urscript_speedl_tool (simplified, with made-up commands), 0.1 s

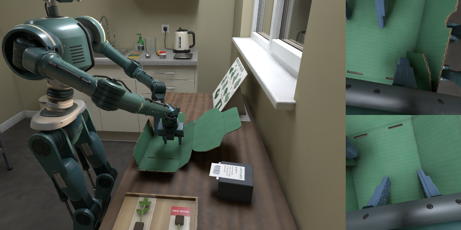R -11 600 1034, 6 89 46, 99 0 -13, 56. L -90 589 1121, -6 93 -36, -99 -1 14, 0. Base. Camera 618, -1 41 91, 100 2 0

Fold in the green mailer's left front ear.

right: speedl(in_tool([0.000, 0.000, 0.000, 0.00, 0.00, 0.00]), a=5)
right: rq_move(124)
left: speedl(in_tool([-0.014, 0.000, -0.010, 0.00, 0.00, 0.00]), a=5)
left: rq_move(255)
set_base([0.000, 0.000, 0.00])
